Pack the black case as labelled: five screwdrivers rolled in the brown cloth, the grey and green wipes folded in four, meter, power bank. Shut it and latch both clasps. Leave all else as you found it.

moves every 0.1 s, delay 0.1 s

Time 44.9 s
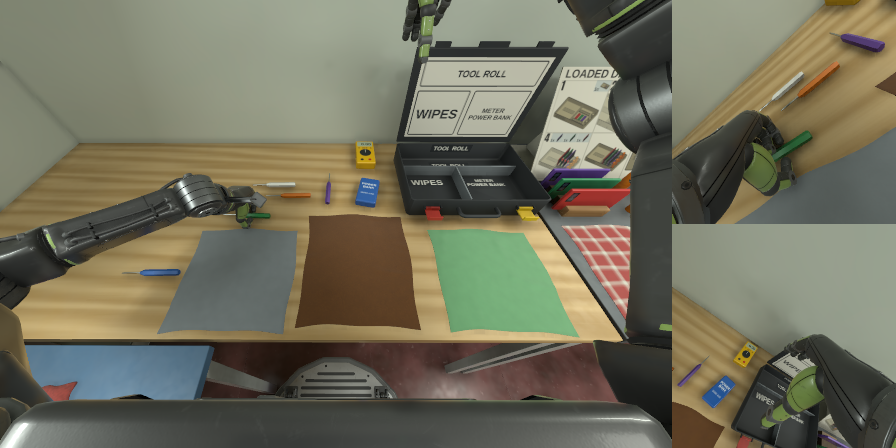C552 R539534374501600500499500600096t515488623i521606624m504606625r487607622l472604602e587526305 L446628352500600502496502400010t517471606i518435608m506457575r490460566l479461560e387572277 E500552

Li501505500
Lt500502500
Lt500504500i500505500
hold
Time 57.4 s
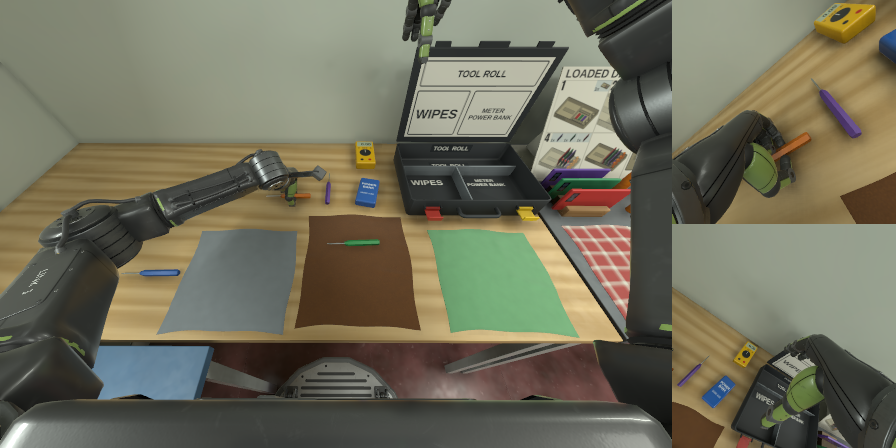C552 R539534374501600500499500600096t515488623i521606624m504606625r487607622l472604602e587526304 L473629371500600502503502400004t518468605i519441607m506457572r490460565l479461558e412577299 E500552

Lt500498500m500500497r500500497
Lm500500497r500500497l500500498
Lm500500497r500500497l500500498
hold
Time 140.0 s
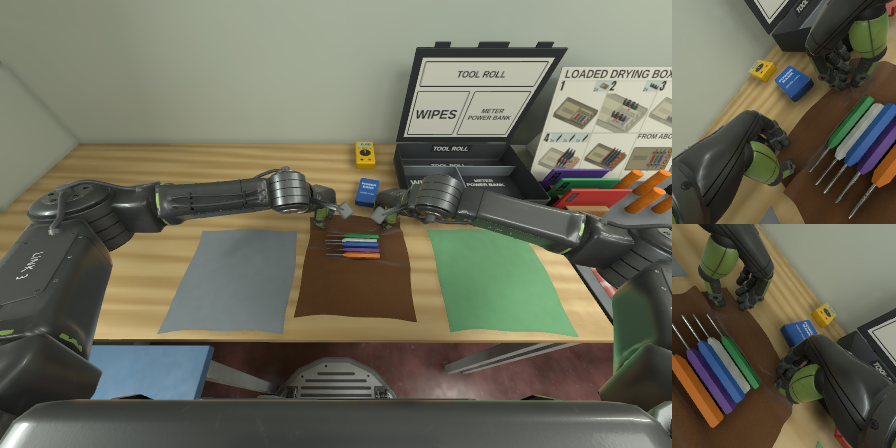C552 R535623344500600501462499593006t515538624i521558625m504560625r488556622l472558609e615574288 L497624347500600501463501407021t515470623i521434625m504433625r487433622l473431609e414569303 E500552

Rt500489500i500509500m500508500r500510500l500510500 Lt500507501
Rt499491500i500507500m500506500l500507500 Lt500501501i500498501r500504500l500503500
Rt499492500i500505500 Lt500494500i500503500m500502500
Rt499492501m500503500 Lt501487497i500507498m501504499
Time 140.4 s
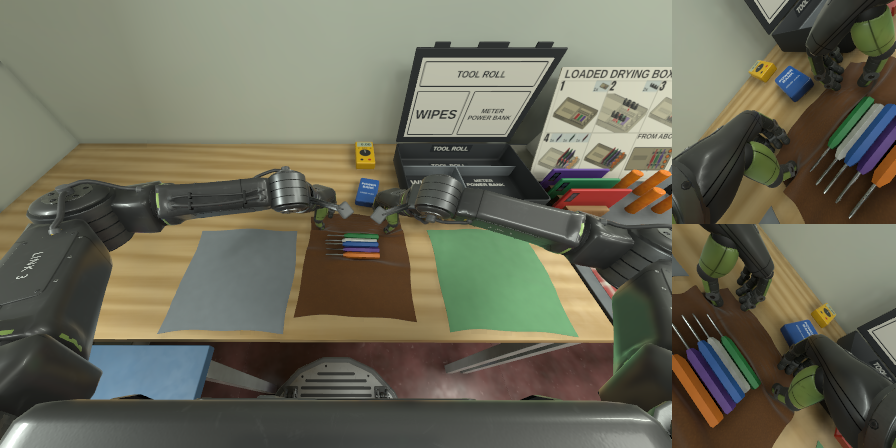C552 R535623344500600501462499593023t515528623i521567625m504567625r487567622l472569609e615574288 L497624347500600501463501407028t515473624i521431625m503429625r487434622l473432609e414569303 E500552

Rt500489501i500508501m500507501r500504500l500505500 Lt501486496i500507498r500501500
Rt500489501i500508501m500508501r500504500 Lt501495498i500502499m500501499r500498500l500498500
Ri500508501 Lt499510502i500495501m500497501r500494500l500494500
Rt500491501 Lt499517504i500492502m500495502r500493500l500493500
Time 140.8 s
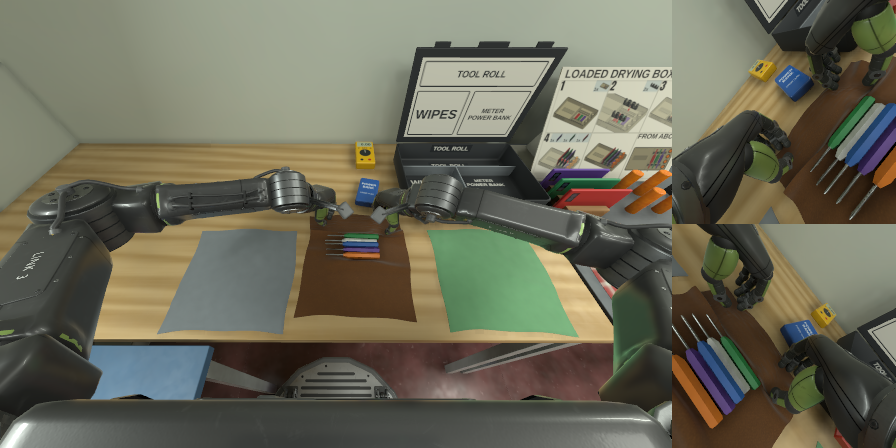C552 R535623344500600501462499593035t515521624i521571625m504572625r487571622l472574609e615574288 L497624347500600501463501407011t516461621i521437624m504433624r487435622l473433609e414569302 E500552

Rt500495501m500503500 Lt499514503i500491502
Rt500505500i500498500m500499500r500496500l500495500 Lt499512502i500492502m500496502r500497500
Rt501514498i500492499m500496499 Lt499512501i500493501m500496501
Rt502523495i500487498m500493499 Lt500511501i500494501
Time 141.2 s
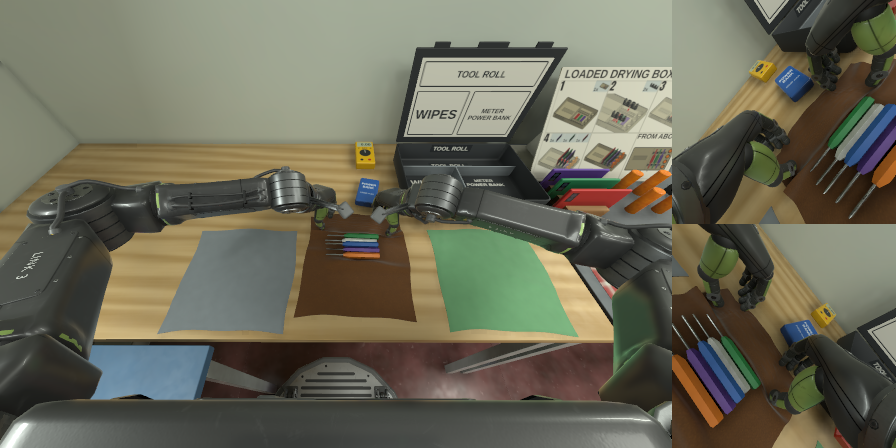C552 R535623344500600501462499593038t515521624i521573626m504574625r487570622l472572610e615574288 L497624347500600501463501407028t515473624i521430625m504430625r487428622l473427609e414569303 E500552

Rt502521494i500488497m500493498r500498500 Lt500509501m500496501
Rt501510497i500493498m500495499r500497500l500497500 Lt500508501i501495501
Rt500500501i500498499m500498500 Lt500512500i501490500m499493500r500496500l500496500
Rt499491503i500504501m500502501r500501500l500501500 Lt500513500i501490500m499492500
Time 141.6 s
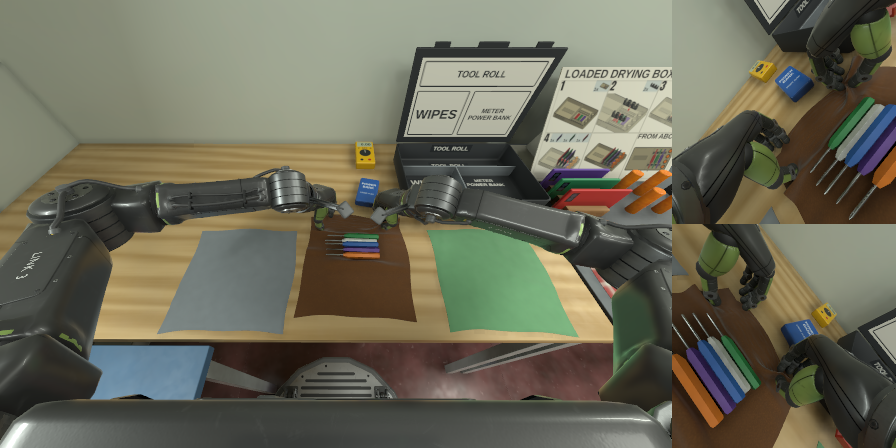C552 R535623344500600501462499593007t517542619i521561623m504567623r487566622l472568610e615574288 L497624347500600501463501407034t515477624i521429626m504427626r487428622l473426609e414569302 E500552

Rt499483504i500510502m500507502r500508500l500508500 Li500490500m499495500
Rt499480503i500513502m500509502r500510500l501510500 Lt499509501m500501500
Rt499484503i500513502m500509502r500508500l501508500 Lt500500501i500499500m501501500r500504500l500503500
Rt499487501i500510501m500507501 Lt501486499i499509499m501504499
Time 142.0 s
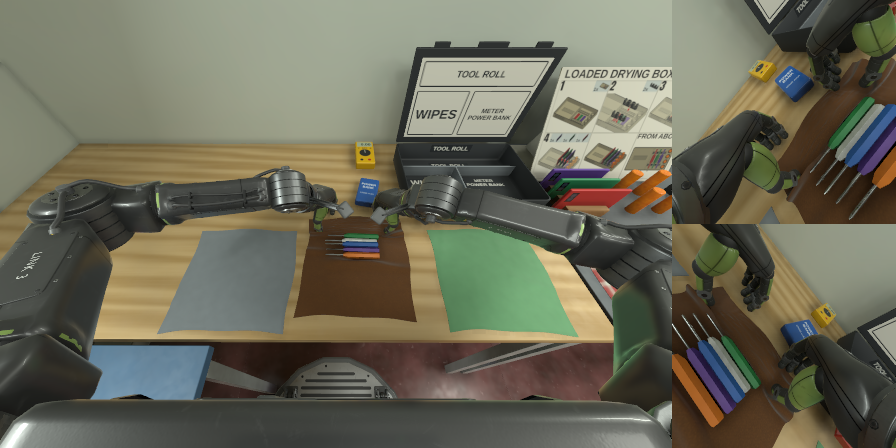C552 R535623344500600501462499593031t516526623i521571625m504572625r487573622l472575610e615574288 L497624347500600501463501407051t515487624i521419626m503422626r487424622l472423609e414569303 E500552

Rt499489501i500507501 Lt502473495i499516498m500506499
Rt499489500 Lt503465491i499518497m500508498r500501500
Rt499487500i500507500m500505500r500503500l500503500 Lt502475492
Rt499488500i501508500m500502500 Lt500497499i500501500m500501500r500498500l500498500
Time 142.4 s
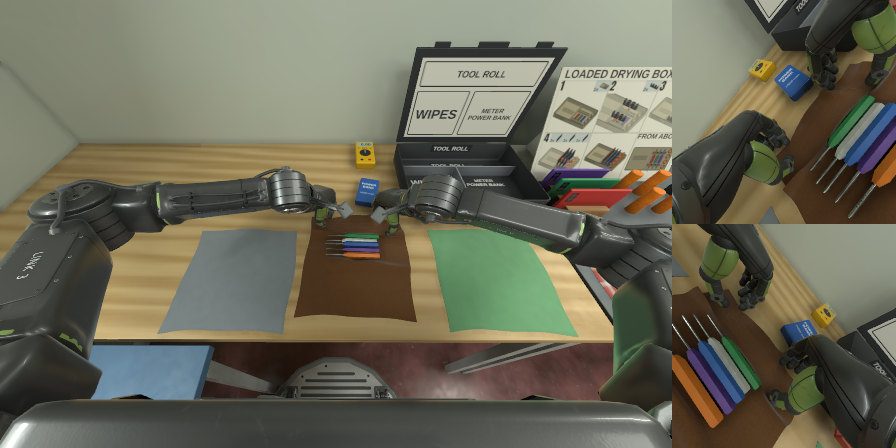C552 R535623344500600501462499593043t515518624i521575625m504578625r487576622l473578610e615574288 L497624347500600501463501407011t517458619i520436623m504429624r487428622l472426609e414569303 E500552

Rt500491500i501508500m500501500 Lt498521506i501489502m500494501r500495500l500495500
Rm500499500 Lt497531508i501484503m500492502r500493500l500494500
Lt498525505i501484502m500491502
Rt501507500i500497500m500498500r500496500l500496500 Lt499516502i500487501
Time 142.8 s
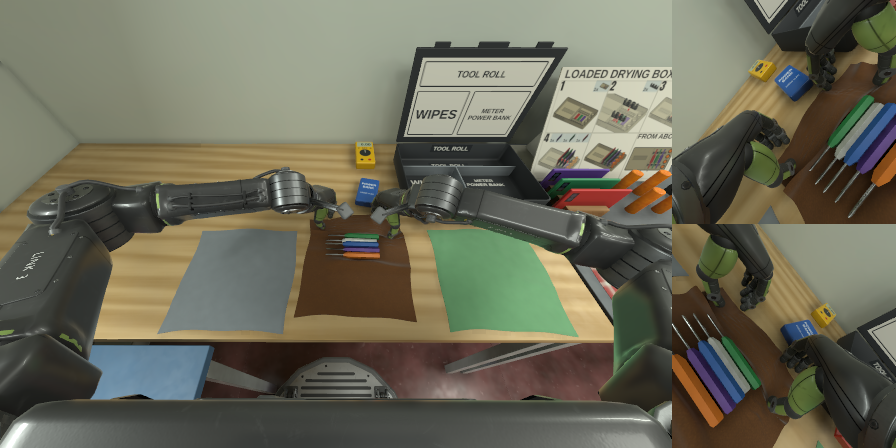C552 R535623344500600501462499593055t515510624i521581625m504580625r487578622l473580610e615574288 L497624347500600501463501407033t516473623i521427625m504424625r487423622l472421609e414569303 E500552

Rt501518499i499491499m500496499 Lt499513501i500494500m500498500
Rt502527496i499487498m500494498 Lt499512500i499500500
Rt501523496i499488498m500494499r500497500l500497500 Lt500511500i500503500m500501500
Rt501511498i500493499m500495500r500495500l500495500 Lt500510500
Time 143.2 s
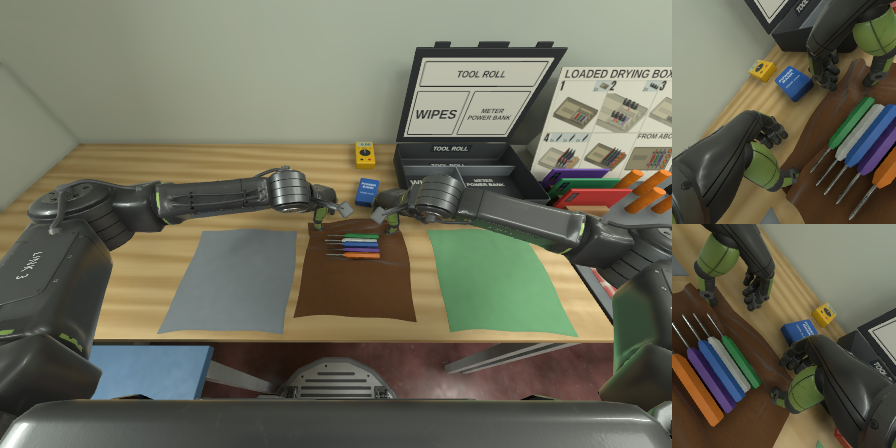C552 R535623344500600501462499593029t516529622i521571624m504575624r487575622l473577610e615574288 L497624347500600501463501407048t515484624i521419625m504421625r487421622l472420609e414569303 E500552

Rt500499501i500497501m500496501r500493500l500493500
Rt499494502r500493500l500494500 Lt499505501
Rt499493502i500501501l500495500 Lt499496500i500502500m500501500r500505500l500505500
Ri500500501m500498501r500496500l500496500 Lt500489500i500504500m500502500
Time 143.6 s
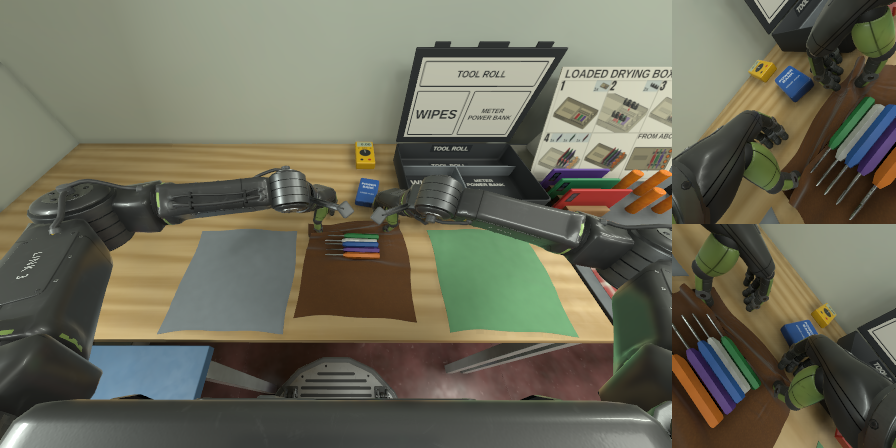C552 R535623344500600501462499593022t516532622i521567624m504570625r487567622l472569610e615574288 L497624347500600501463501407051t516488624i521422625m504422625r487421622l472420609e414569303 E500552

Rt500496501i500501500 Lt500485498i500506499m500503499
Rt500497501m500499500 Lt500488499r500503500l500502500
R500502499500500500500m500499500r500499500l500499500 L499503500502500499500t500493500i500503500m500503500r500504500l500503500
R500502499501500501500i500500501 L499503499503500498500t500499500m500503500r500504500l500504500
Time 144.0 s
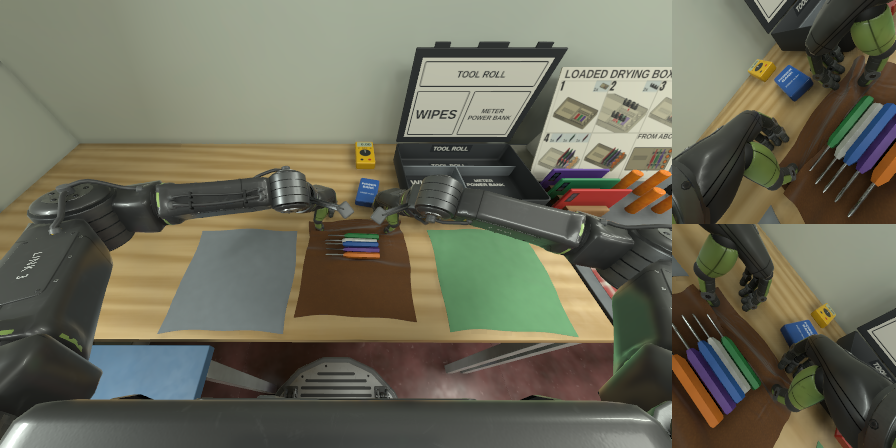C552 R535623344500600502462498593026t515528623i521568625m504569625r487564622l472566610e615574288 L497624347500600501463501407036t515477623i521427624m504425624r487427622l472425609e414569303 E500552

Rt500498501i500500501 L499503499503500499500t500509501i500494501m500497501r500494500l500494500
R500503499501500500500 Lt500511501
Rm500499500r500499500l500499500 Lt499512501
Lt499512501
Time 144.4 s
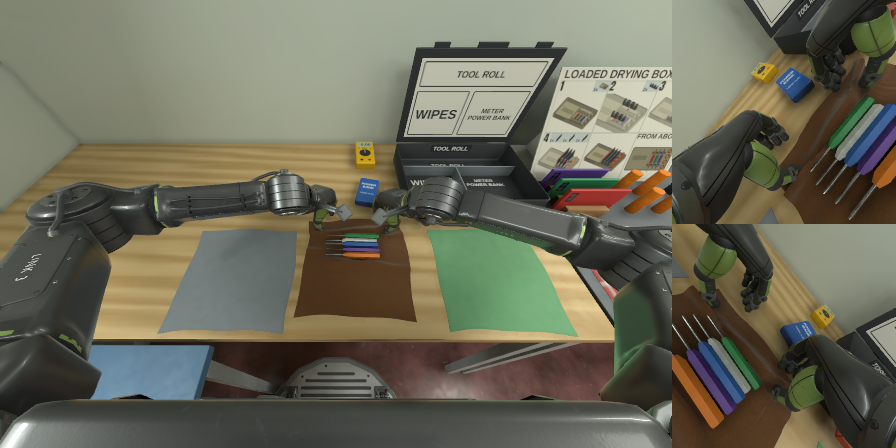C552 R535623344499600503462497592025t515528624i521568625m504569625r487564622l472566610e615574288 L497624347502600504463504407041t515479624i521423626m504423625r487423622l472421610e413570302 E500552

Lt499512501
R499499499i500499500r500499500 L499499499t500512501
Rt500499501 Lt500512501
Rm500499500l500499500
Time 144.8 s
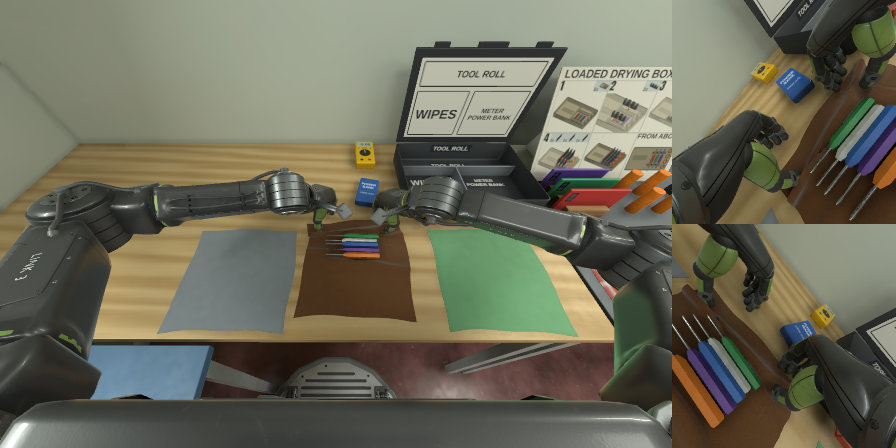C552 R535623344499600503462497593025t515527624i521567625m504568625r487563622l472565610e615574288 L497624347501600503463504407052t515488625i521422626m504422625r487421622l472420609e413569302 E500552

Rr500499500 Lt500503500
R500500499i500499500l500498500 Lt500501500
Rt500487500i500511500m500511500r500517500l500516500 Lt500499500
Rt500484500i500512500 Lt500497500
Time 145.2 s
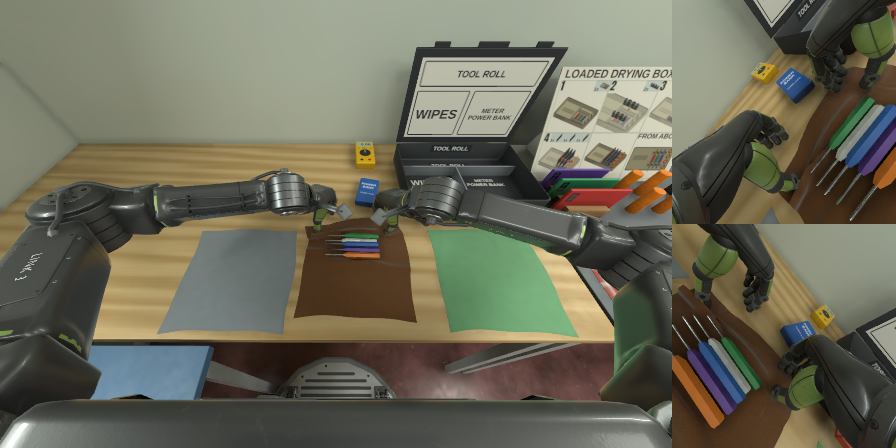C552 R535623344499600503462497593024t515527624i521567625m504567625r487562622l472564610e615574288 L497624347501600504462504407054t515491625i521422626m504422625r487421622l472420609e413569302 E500552

Rt500483500 Lt500496500
Rt500487499l501505499 Lt500495500
Rm500501500 L500500500t500495499
Lt500495499
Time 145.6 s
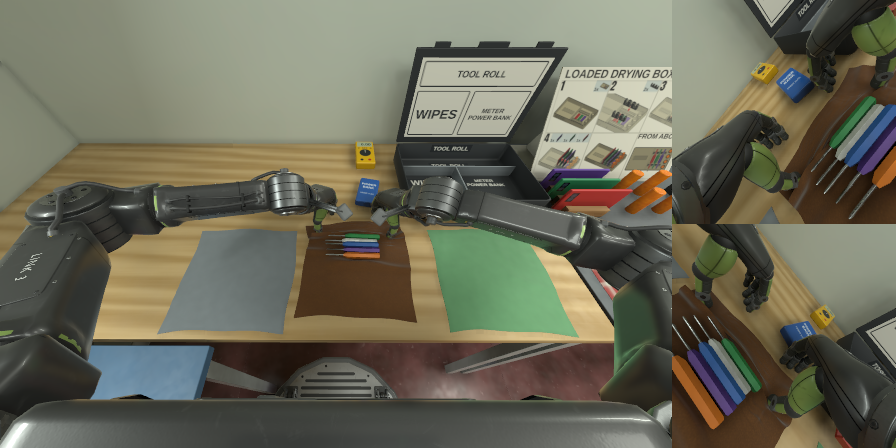C552 R535623344499600503462497593052t515511624i521578626m504578625r487579622l472580609e615574288 L497624347501600504462504407052t515489625i521422626m504422625r487421622l472420609e413569302 E500552

Rt500498500 Lt500495499
Rt500500501
Rt500501501 Lt500497500
Rt500502501
Rt500503501
Rt500504500
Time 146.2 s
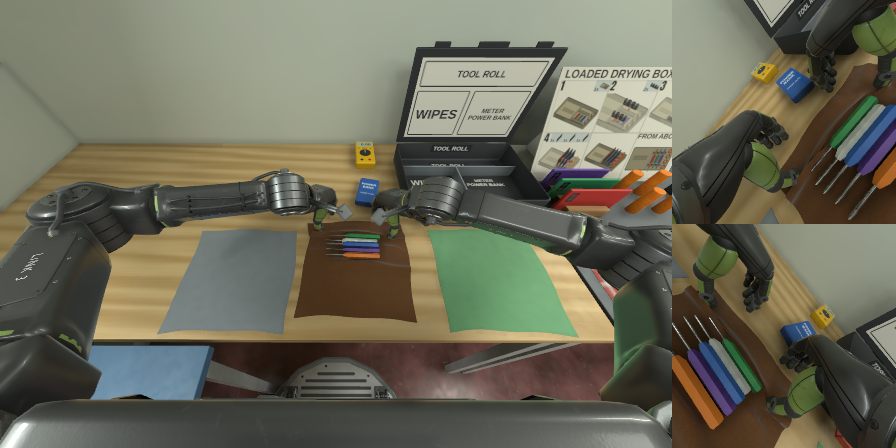C552 R535623344499600503462497593053t515511625i521579626m504578625r487579622l473581609e615574288 L497624347501600504463504407046t515483624i521422626m504422625r487421622l472420609e413569302 E500552

Rt499505500
Rt499505500 Lt500500501
Rt499504500
Rt500504500 Lt500501501
R500500500t500504500
R500501500 L499502499
R500503500 L499503499499500500500t500502500
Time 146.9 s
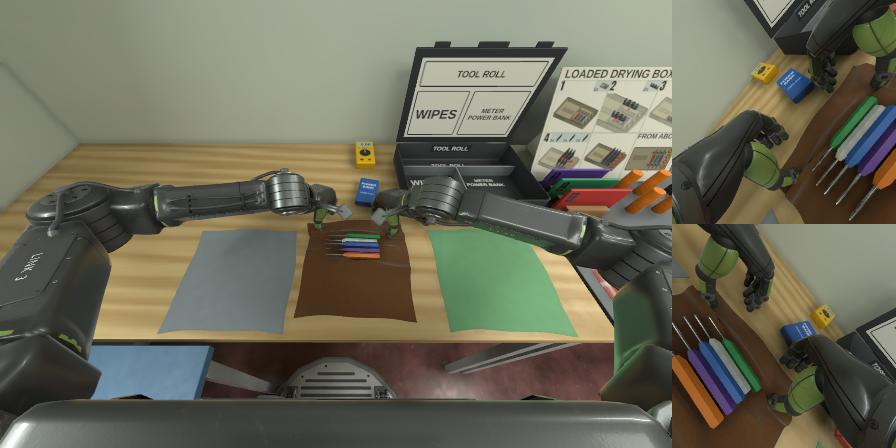C552 R535623344499600503462497593049t515515625i521579626m504578625r487579622l473581609e615574288 L497624347501600504463504407046t515483625i521422626m504422625r487421622l472420609e413569302 E500552

R500504500500500500500 L499504499
hold
Lt499503500
Rt500505500i500497500m500498500r500497500l500498500 Lt499499500i500503500m500503500r500503500l500501500
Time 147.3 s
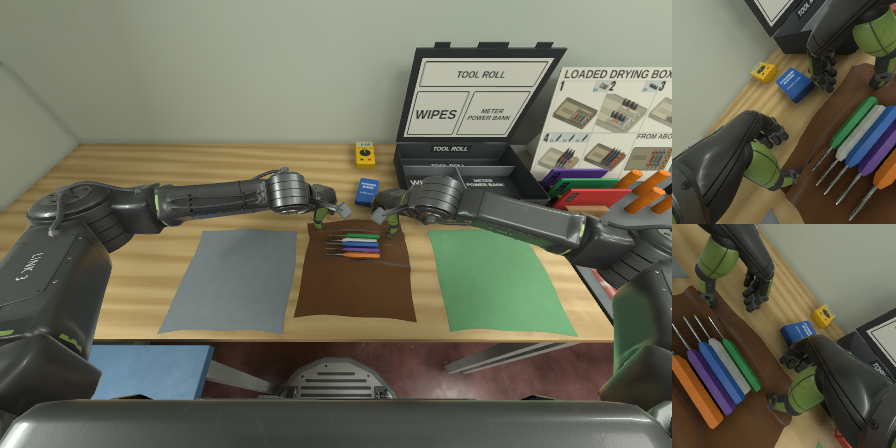C552 R535623344499600502462497593048t515515625i521579626m504578625r487579622l473581609e615574288 L497624348501600503463503407046t515483625i521422626m504422625r487421622l472420609e413569303 E500552

Rt500506500i500495500m500495500r500495500l500495500 Lt500496500i500505500m500505500r500505500l500504500
Ri500495500m500495500r500495500 Li500505500m500505500r500505500
Ri500495500m500495500r500495500l500495500 Lt500495500i500506500m500505500r500506500l501504500
Ri500494500m500495500r500495500l500495500 Lt500495500i500506500m500505500r500506500l501504500
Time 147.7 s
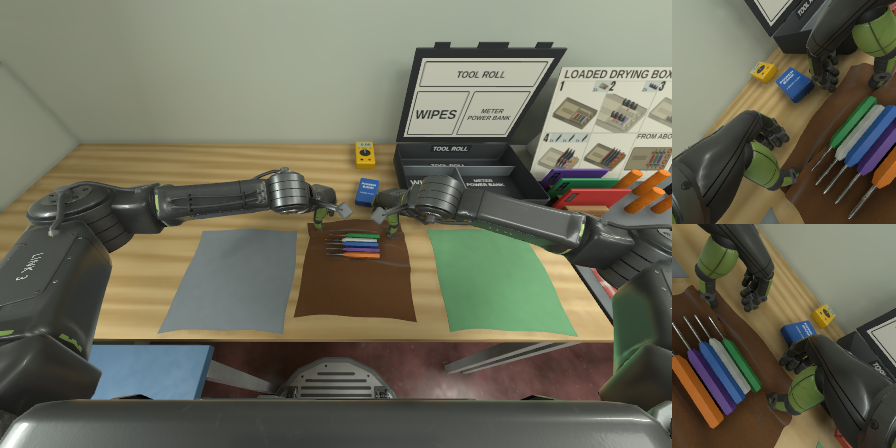C552 R535623344499600502462498593043t514516625i521574626m504574625r487574622l473576609e615574289 L497624347501600503463503407040t515482625i521427626m504427625r487426622l472423609e413569303 E500552

R500504500t501506500i500495500m500495500r500495500l500495500 Lt500495500i500506500m500505500r500506500l500504500
Ri500494500m500495500r500495500l500495500 Lt500494500i500506500m500505500r500506500l500504500
Rt501507500i500494500m500495500r500495500l500495500 Lt500494500i500506500m500505500r500506500l500504500
Ri500494500m500495500r500495500l500495500 Lt500493500i500506500m500505500r500506500l500505500
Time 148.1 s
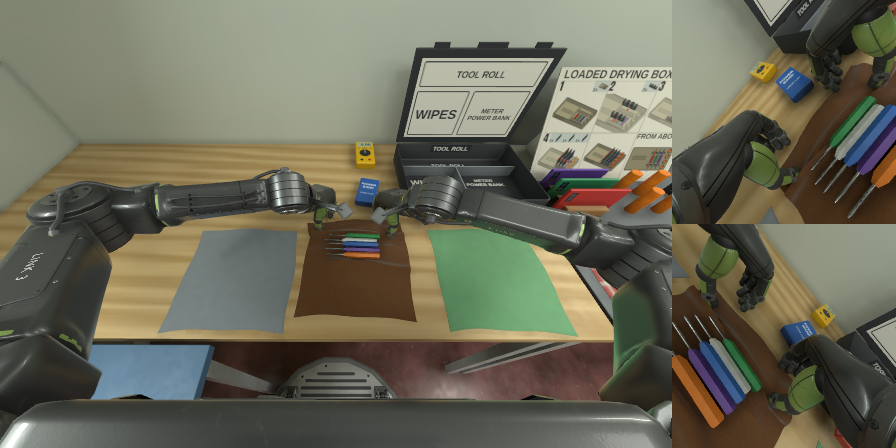C552 R535623344499600502462498593036t514517625i521567626m504568625r487568622l472570609e615574289 L497624347501600502463503407032t515481625i521434626m504433625r487434622l472428609e413569303 E500552

Rt501508500i500494500m500495500r500494500l500495500 Lt500492500i500506500m500505500r500506500l500505500
Rt501509499i500494500m500495500r500494500l500495500 Lt500491500i500506500m500505500r500506500l500505500
Rt501509499i500494500m500495500r500494500l500495500 Lt500491499i500506500m500505500r500506500l500506500
Rt501510499i500494500m500495500r500494500l500495500 Lt500490499i500506500m500506500r500506500l500506500
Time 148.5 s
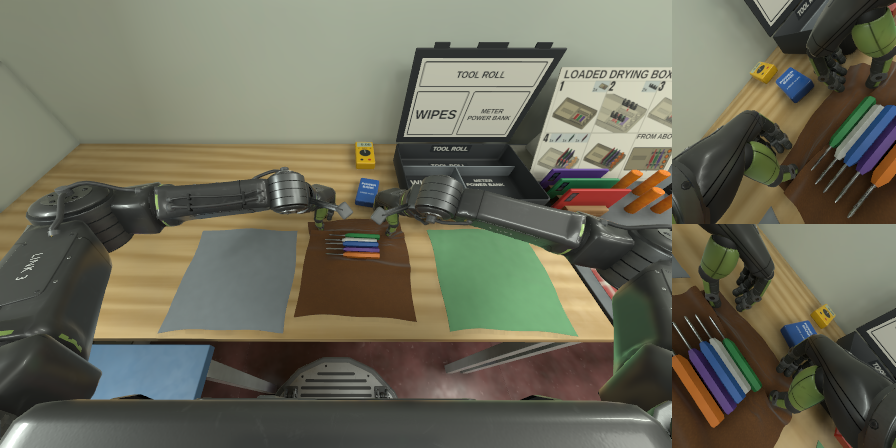C552 R535623344499600502462498593025t514520625i521560626m504561625r487561622l472564609e615574289 L497624347501600502462503407022t515477625i521441626m504439626r487441622l472434609e413569303 E500552

Ri500494500m500495500r500494500l500495500 Lt501490499i500506500m500506500r500506500l500506500
Ri500494500m500495500r500494500l500495500 Li500507499m500506499r500506499l500506500
Rt500507500i500493499m500495500r500494500l500495500 Lt500492500i500507499m500506500r500506499l500506500
Rt500507500i500493499m500495500r500494500l500495500 Lt500492500i500506499m500505500r500506500l500506500
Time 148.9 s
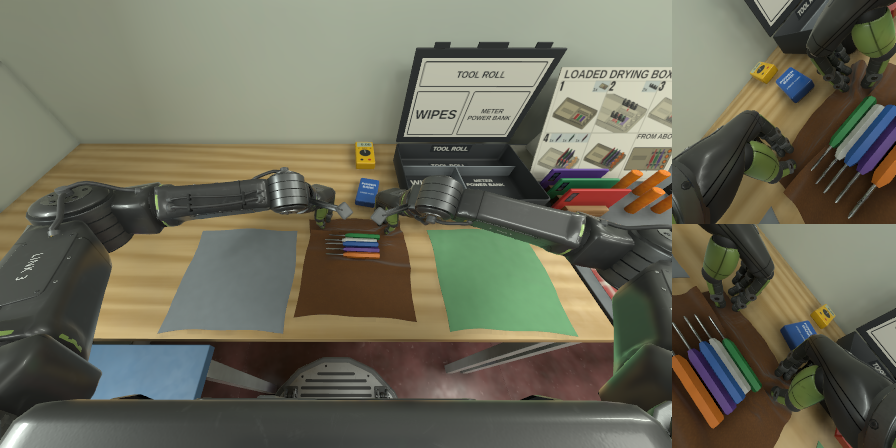C552 R535623344499600502462497593014t515525625i521553626m504555626r487554622l472557609e615574289 L497624347501600503463503407007t515470625i521449626m504446625r487449622l472442610e413569303 E500552

Rt500508500m500495500r500494500l500494500 Lt500492499m500505500l501506500
Rt501509499m500494499l501494500 Lt500490499m500505500l501506500
Rt501510500m500495500 Lt500490499l501505500
Rt501510499
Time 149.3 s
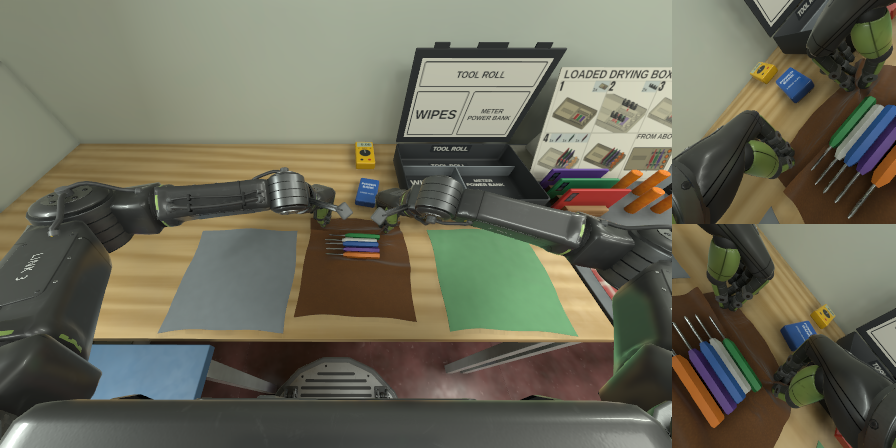C552 R535623344499600502462497593002t514530625i521546624m504549625r487547622l472551610e615574289 L497624347502600503462503407000t514464626i521454624m504452626r487453622l472449610e413569303 E500552

Rt501509499 Lt501490499
Rt501511499 Lt501490498i500502499m500501499
Rt501508498i500499500m500498499 Lt503476490i498510495m501506496
Rt503525492i499490496m500494497 Lt505461480i497518491m501510494
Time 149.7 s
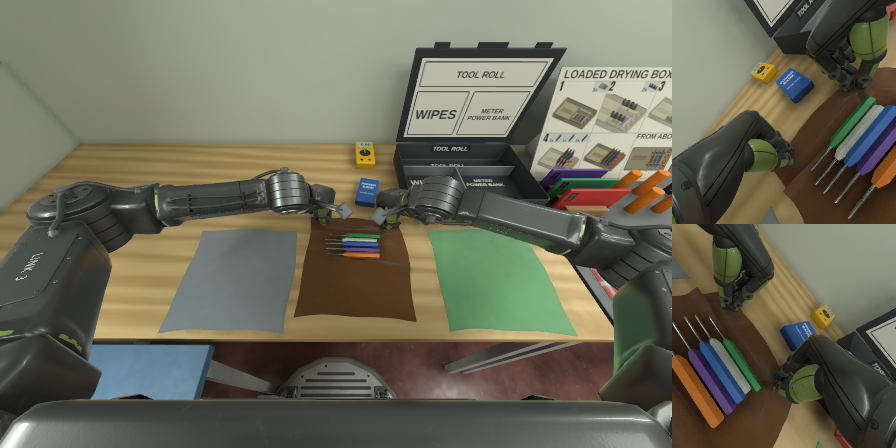C552 R535622344499600503462497593000t514533626i521547625m504547626r487547622l473549609e615574289 L497624347502600503462503407000t514462626i521453624m504453626r487454622l473451610e413569303 E500552

Rt505539481i498482491m501490494 Lt507453474i497522488m501511493
Rt506545475i497478488m502488493
Li497521488
hold
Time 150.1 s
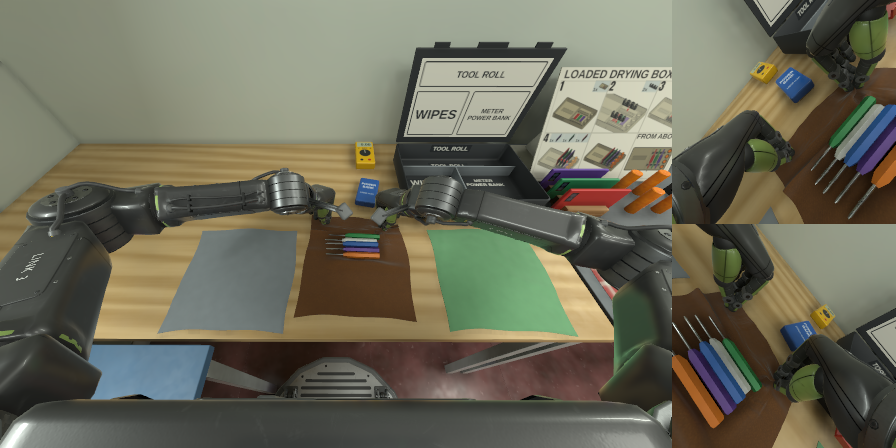C552 R535623344499600503462497593000t515537625i521547625m503545625r487547622l473549609e615574288 L497624347502600503462503407000t513456625i521454624m504453625r487454622l473451610e413570303 E500552

Rm502491494
hold
hold
hold
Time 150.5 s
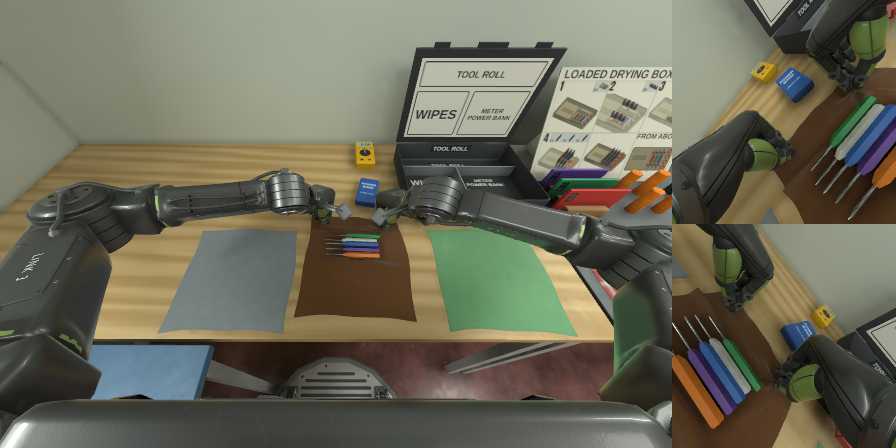C552 R535623344499600503462497593000t515537625i521548625m504546625r487547622l473549609e615574288 L497624347501600503462503407000t513455624i522452625m504453625r487454622l473451610e413570302 E500552

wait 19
L499503502
L499502505
L499502506
L499502505
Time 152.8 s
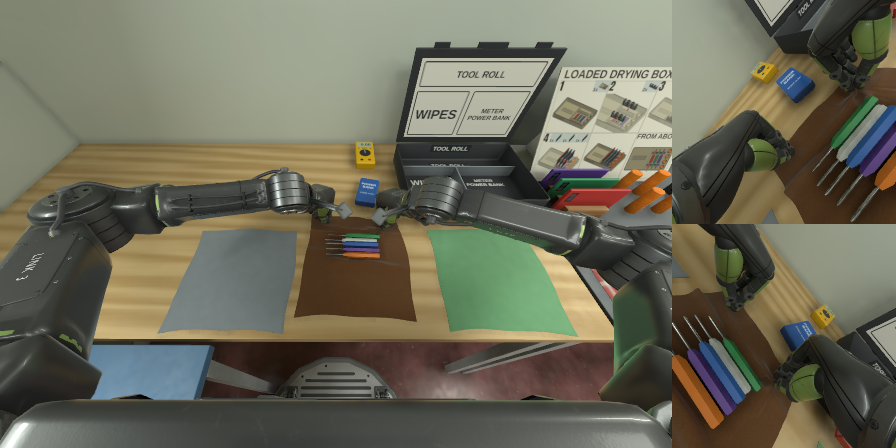C552 R535623344499600503462497593000t515538625i521548625m505546625r487547622l473549609e615574288 L497624348501600503463503407000t513455624i522452625m504453625r487454622l473451610e413570303 E500552

L499502505
L499502505
L499502503
hold
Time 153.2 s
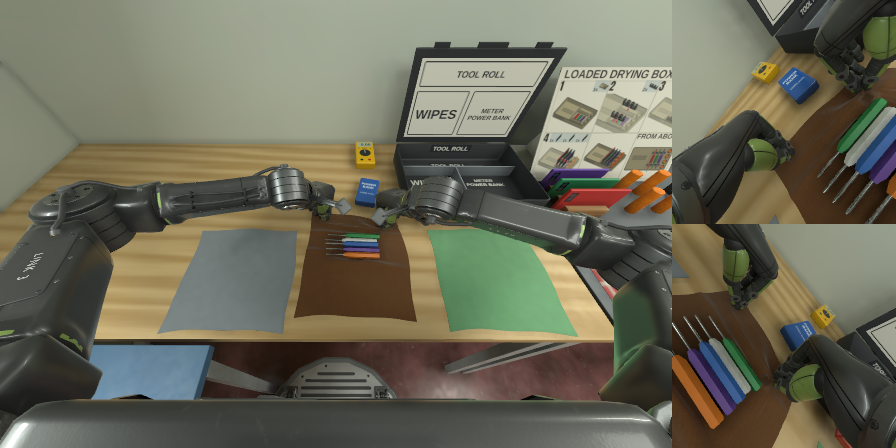C552 R535623344499600503462497593000t515538625i521548625m505546625r487547622l473549609e615574288 L497624351501600503463503407000t513455624i522452625m504453625r487454622l473451610e414569303 E500552

hold
L499498500
L499494500
L500492500
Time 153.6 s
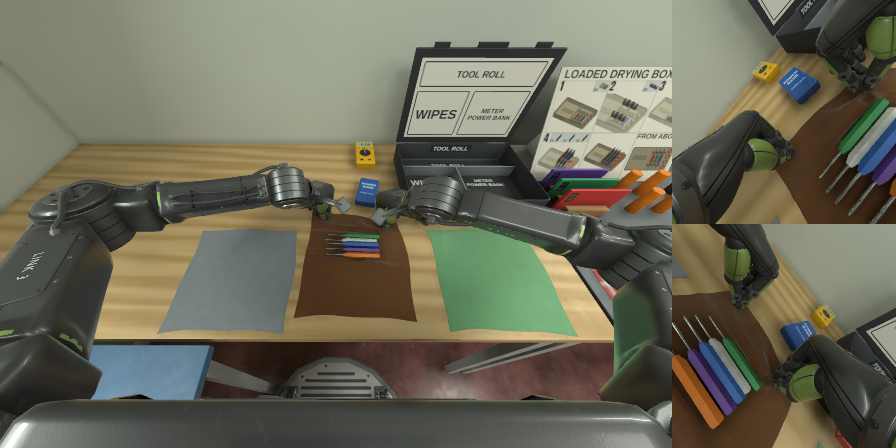C552 R535623344499600503462497593000t515538625i521548625m505546625r487547622l473549609e615574288 L497623351501600503463503407000t513454624i522452625m504452626r487454622l473451610e414569303 E500552

L500492499
hold
Lt502502500i499498500m500498499r500496500l500498500
Ll500496500
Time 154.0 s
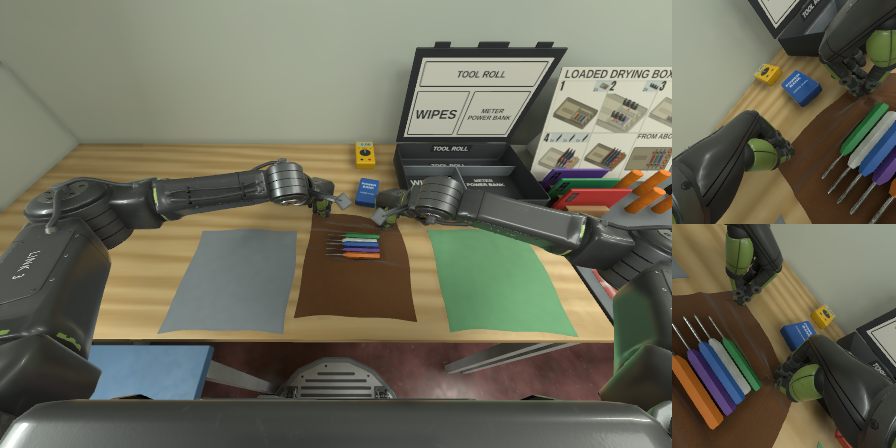C552 R535623344499600503462497593000t515538625i521548625m505546625r487547622l473549609e615574288 L497621351501600503463503407000t513454624i522452625m504452626r487453622l473451610e413568303 E500552

L500499500t502502500i499499500m500498500
Lt503480492i499510496m500504498
Lt504476490i499512495m501505498
Lt503485494i499508497m500503498
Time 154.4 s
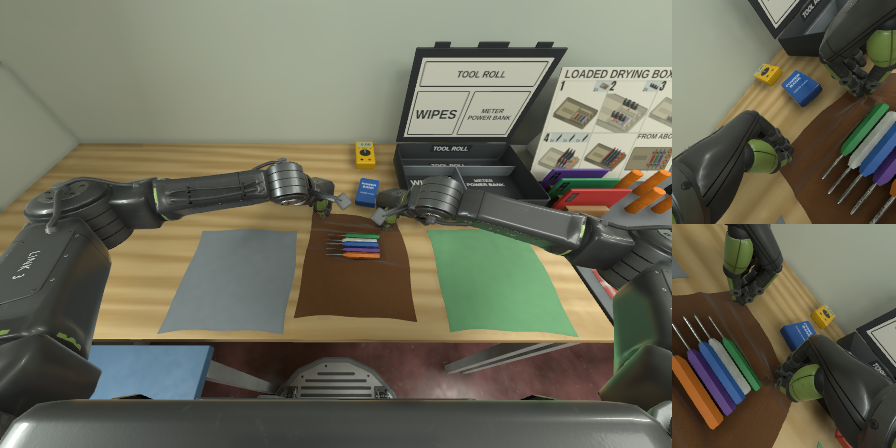C552 R535623344499600503462497593000t515538625i521548625m505546625r487547622l473549609e615574288 L497621351501600503463503407000t514456624i521449625m504450625r487450622l473447610e414568303 E500552

Lt502490496i499505498m500502499r500499500l500499500
Lt501497498i499502499m500500499l500498500
L499499499500499500500t501511500i501488501m500490501r500489500l499490500
L499499498t501512500i501490501r500494500l498492500
Lt501515500i501488500m500490500r500489500l500493499
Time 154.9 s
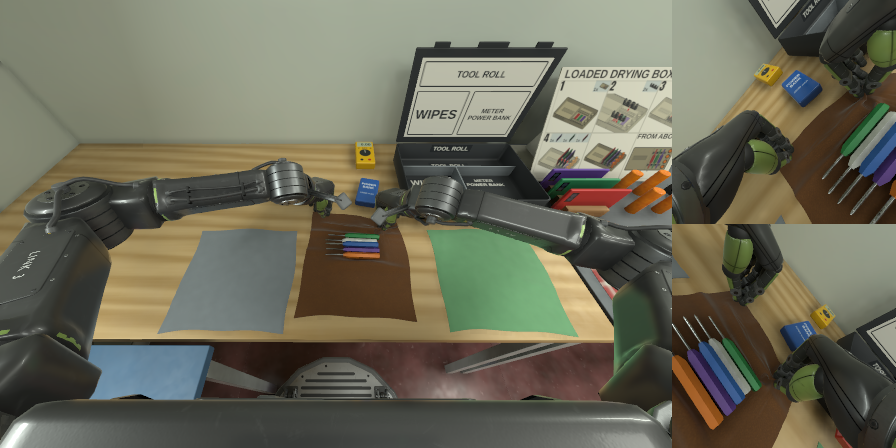C552 R535623344499600503462497593000t515538625i521548625m505546625r487547622l473549609e615574288 L497621351501600503463503407000t514457624i522447626m504448625r487447622l473444610e414568303 E500552

L500499498500499500500t500508501i499495500m500495500r500495500l501496500
Lt500510500i499492499m500491499r500491500l501491500
L500498499t500503500i499496499m500495500r500495500l500494500
L499498499500499500500t500508500i500492500m500491500r500491500l500491500
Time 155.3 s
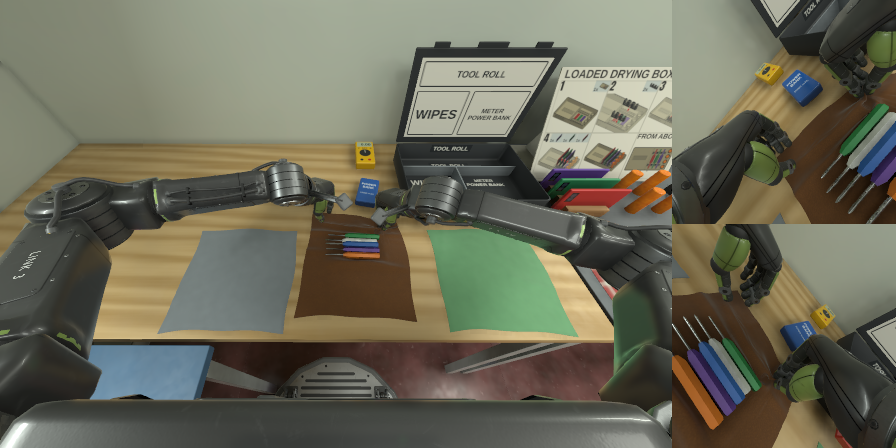C552 R535623344499600503462497593000t515538625i521548625m505546625r487547622l473549609e615574288 L497621350501600503464503407020t514471624i522436626m504437625r487437622l472435609e414568303 E500552

Lt501502500i500498500m500497500r500496500l500497500
L499499498t501508500i500492500m500492500r500491500l500491500
Lt500502500i499498500m500497500r500497500l500498500
L500499499499499500500t500509500i500491500m500491500r500492500l500491500
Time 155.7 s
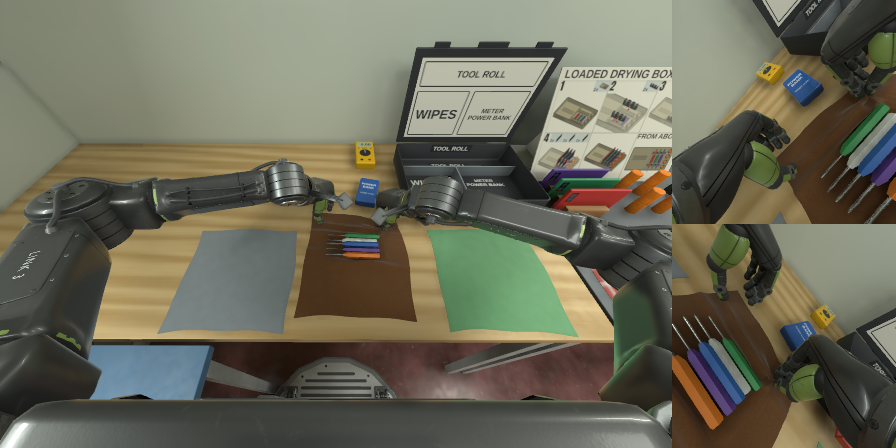C552 R535623344499600503462497593000t515538625i521548625m505546625r487547622l473549609e615574288 L496621350501600503465503406033t515477624i521429626m504429625r487429622l472427610e413568303 E500552

L500499499i500494500
hold
L499499499
L499499499
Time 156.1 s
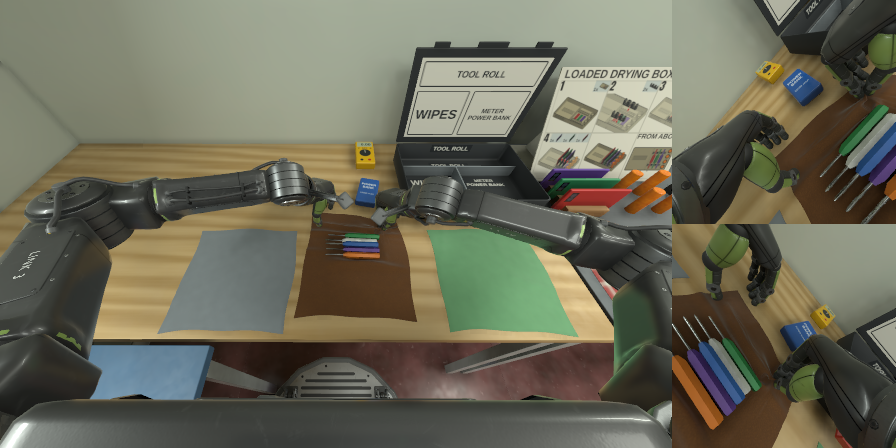C552 R535623344499600503462497593000t515538625i521548625m505546625r487547622l473549609e615574288 L496621350501600502466502406049t515485624i521421626m504421625r487421622l472419610e414568303 E500552

hold
hold
L501502497
L504507493
L504509493
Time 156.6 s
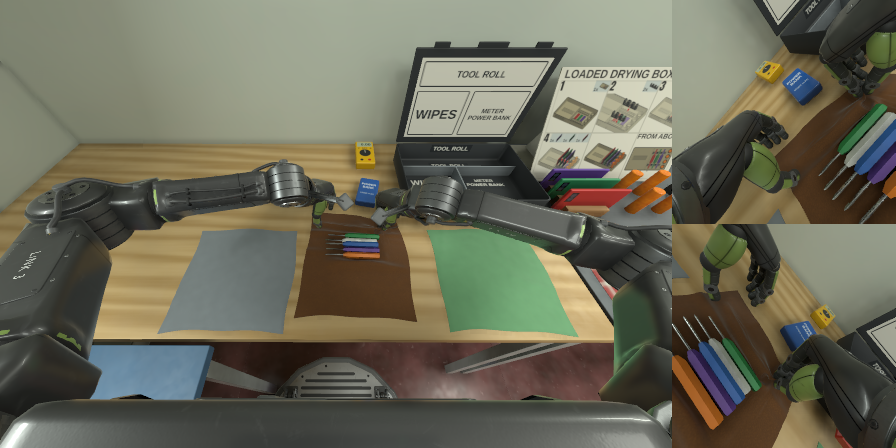C552 R535623344499600503462497593000t515538625i521548625m505546625r487547622l473549609e615574288 L497622349501600502466502406050t515486624i521421625m504420625r487421622l472419610e414568303 E500552

L502508496
L501505498
L500503499
Lt501500501
hold
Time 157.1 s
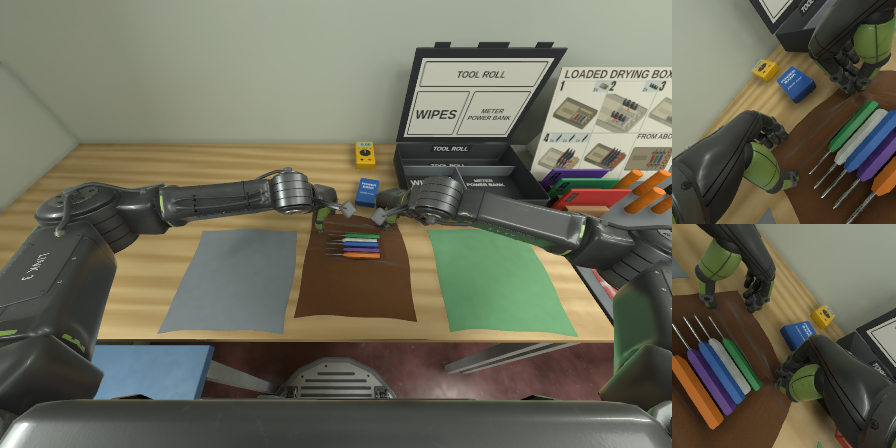C552 R535623344499600503462497593000t515538625i521548625m505546625r487547622l473549609e615574288 L498624348501600502466502406050t514486624i521421625m504420625r487421622l472419610e415570303 E500552

Lt502499501i500501500m500501500r500502500
Lt501495500i500505500m500505500r500506500l500504500
hold
Li500505500m500505500r500506500
Lt501495500i500505500m500505500r500506500l500504500
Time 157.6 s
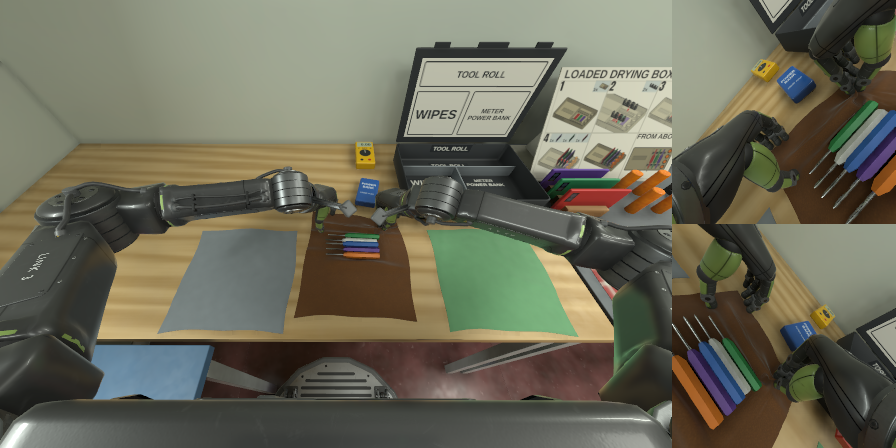C552 R535623344499600503462497593000t515538625i521548625m505546625r487547622l473549609e615574288 L498624348501600502466502406046t514485624i521424626m504424625r487425622l472422610e415570303 E500552

Li500506500m500505500r500506500
Lt501500500i500505500m500505500r500506500l500504500
Li500506500m500505500r500506500l500504500
Li500506500m500505500r500506500l500504500
